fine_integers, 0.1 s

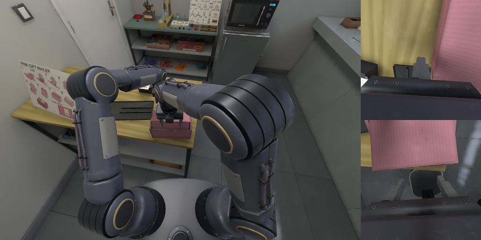R 405 41 183, 6 -2 -100, -3 -100 1, 75. L 594 104 119, 10 0 -99, -99 3 -10, 0. Base. Head 0 54. Camera 45 0 718, 58 0 -81, 0 -100 0
40539,4118,18320,31249,-497,982,7498,59428,10450,11851,-21406,21991,-1136,0,0,0,0,-12,9490

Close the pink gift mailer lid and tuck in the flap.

44600,4770,18449,31251,-492,419,7498,59891,14229,14360,-22111,21905,-1038,3000,-3,-1,-1,-19,9467
